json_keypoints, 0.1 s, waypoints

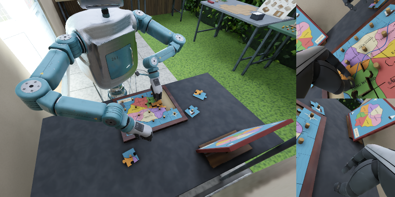R 588 -257 76, 0 0 -100, 83 55 0, 16, tips 15 25 125, 15 69 126, 7 43 74. L 458 -11 55, 0 0 -100, -93 37 0, 0, tips 15 -35 125, 16 -58 126, 6 -43 69. Base. Camera 796 -450 677, -45 49 -75, 74 67 -1
{"right": {"points": [587.7, -256.9, 195.6, 573.0, -267.2, 75.6, 602.9, -247.3, 75.6], "thumb": [15.2, 25.0, 124.7], "index": [15.3, 68.9, 126.0], "middle": [6.7, 43.0, 73.7]}, "left": {"points": [458.1, -10.9, 174.7, 448.5, -6.8, 54.7, 467.5, -14.5, 54.6], "thumb": [14.8, -35.2, 124.7], "index": [15.9, -58.0, 125.6], "middle": [6.2, -43.5, 68.9]}, "base": [0.0, 0.0, 0.000]}

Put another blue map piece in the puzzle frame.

{"right": {"points": [584.7, -332.0, 182.9, 574.9, -348.1, 63.0, 593.8, -317.3, 62.8], "thumb": [15.3, 25.4, 124.6], "index": [15.2, 68.8, 126.0], "middle": [6.6, 43.1, 73.8]}, "left": {"points": [458.2, -10.9, 174.1, 449.0, -7.0, 54.1, 467.6, -14.5, 54.1], "thumb": [16.8, -41.2, 123.7], "index": [16.7, -52.4, 124.0], "middle": [6.2, -43.4, 68.6]}, "base": [-0.1, -0.4, 0.001]}
